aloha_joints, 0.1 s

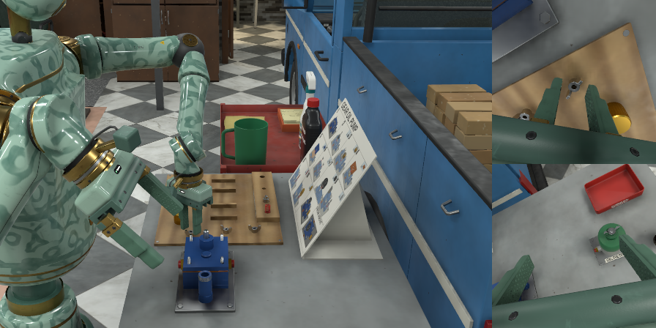R joints -5 61 53 141 120 -127 -98, 352 -431 345, 68 -2 -73, -15 -98 -12, 110. L joints 98 28 -131 117 -126 65 -53, 352 139 26, 1 1 -100, -76 65 0, 31. Torso joints 381. Base. Camera 438 -1152 763, 3 91 -40, 100 -3 1
[1.709, 0.484, -2.278, 2.045, -2.199, 1.126, -0.931, 0.28, -0.085, 1.061, 0.922, 2.457, 2.095, -2.210, -1.717, 1.00, 0.381, 0.000, 0.000, 0.000]

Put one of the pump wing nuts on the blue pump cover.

[1.658, 0.494, -2.252, 2.027, -2.240, 1.150, -0.945, 0.28, -0.085, 1.061, 0.923, 2.457, 2.095, -2.211, -1.717, 1.00, 0.381, 0.000, 0.000, 0.000]
